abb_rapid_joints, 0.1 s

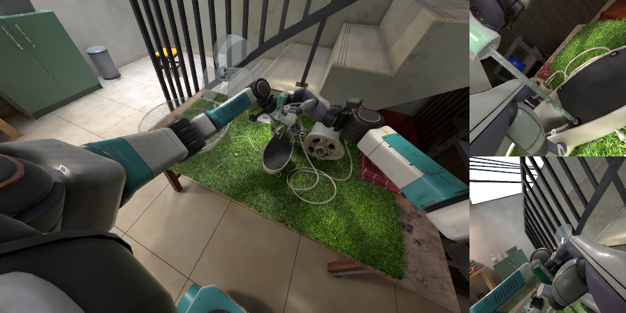R joints 75 18 -69 70 -33 35 164, 622 160 275, -45 87 -22, 83 49 25, 15, tips 15 31 121, 21 61 123, 4 60 123, -13 60 119, -27 59 108. L joints 62 24 -33 61 82 -72 -75, 697 130 93, 20 -15 -97, -13 97 -18, 71, tips 15 -6 122, 21 -95 121, 3 -88 123, -13 -86 120, -28 -88 105. Torso joints 185. Camera 175 42 544, 53 35 -77, 55 -84 0
T_ROB_R: MoveAbsJ [74.8,17.6,-68.9,70.0,-32.7,34.8,163.5], vmax, fine, tool0;
T_ROB_R: g_MoveTo 15.1;
T_ROB_R: Set_thumb [15.2,30.7,121.4];
T_ROB_R: Set_index [21.1,61.2,122.5];
T_ROB_R: Set_middle [4.2,60.4,122.5];
T_ROB_R: Set_ring [-12.7,59.6,119.0];
T_ROB_R: Set_little [-27.4,58.6,107.6];
T_ROB_L: MoveAbsJ [62.1,24.2,-33.1,60.9,81.6,-71.6,-75.3], vmax, fine, tool0;
T_ROB_L: g_MoveTo 70.8;
T_ROB_L: Set_thumb [14.8,-6.0,122.1];
T_ROB_L: Set_index [21.3,-95.5,121.3];
T_ROB_L: Set_middle [3.3,-88.3,123.1];
T_ROB_L: Set_ring [-12.5,-86.4,119.5];
T_ROB_L: Set_little [-27.6,-88.0,104.6];
Set_torso [185.0];

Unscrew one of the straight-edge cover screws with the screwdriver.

T_ROB_R: MoveAbsJ [71.7,21.4,-69.4,80.0,-34.0,19.9,164.9], vmax, fine, tool0;
T_ROB_R: g_MoveTo 0.2;
T_ROB_R: Set_thumb [14.5,57.7,109.4];
T_ROB_R: Set_index [20.8,45.1,117.5];
T_ROB_R: Set_middle [4.5,56.7,121.4];
T_ROB_R: Set_ring [-12.4,57.5,118.2];
T_ROB_L: MoveAbsJ [62.1,24.2,-33.1,60.9,81.6,-71.5,-75.3], vmax, fine, tool0;
T_ROB_L: g_MoveTo 56.3;
T_ROB_L: Set_thumb [16.8,-21.1,121.1];
T_ROB_L: Set_index [21.6,-90.6,122.3];
T_ROB_L: Set_middle [3.8,-81.3,122.9];
T_ROB_L: Set_ring [-12.6,-85.2,119.6];
T_ROB_L: Set_little [-27.6,-88.1,104.9];
